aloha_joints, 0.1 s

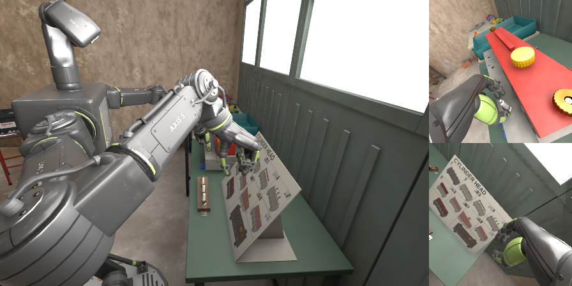R joints 103 81 -77 125 81 -84 44, 413 -327 1135, -1 0 -100, 100 1 -1, 25, tips 15 27 124, 24 67 126, 6 67 125, -10 40 66, -21 39 60. L joints 84 40 -100 102 48 -97 144, 536 246 926, 25 -7 -97, -26 -96 0, 34, tips 16 -21 124, 24 -70 125, 7 -69 126, -10 -40 66, -21 -39 60. Torso joints 449. Base. Camera 204 -731 1403, 32 86 -40, 94 -34 3
[1.463, 0.703, -1.740, 1.773, 0.838, -1.694, 2.514, 0.35, 0.016, -0.021, 0.124, 0.024, -0.070, 0.125, 0.007, -0.069, 0.126, -0.010, -0.040, 0.066, -0.021, -0.039, 0.060, 1.799, 1.409, -1.342, 2.179, 1.415, -1.460, 0.765, 0.26, 0.015, 0.027, 0.124, 0.024, 0.067, 0.126, 0.006, 0.067, 0.125, -0.010, 0.040, 0.066, -0.021, 0.039, 0.060, 0.449, 0.000, 0.000, 0.000]

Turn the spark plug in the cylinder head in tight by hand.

[1.462, 0.735, -1.741, 1.778, 0.828, -1.679, 2.495, 0.22, 0.015, -0.025, 0.124, 0.024, -0.070, 0.125, 0.006, -0.070, 0.125, -0.010, -0.040, 0.066, -0.021, -0.039, 0.059, 1.799, 1.407, -1.342, 2.179, 1.415, -1.461, 0.767, 0.26, 0.015, 0.027, 0.124, 0.024, 0.067, 0.126, 0.006, 0.067, 0.125, -0.010, 0.040, 0.066, -0.021, 0.039, 0.060, 0.449, 0.000, 0.000, 0.000]
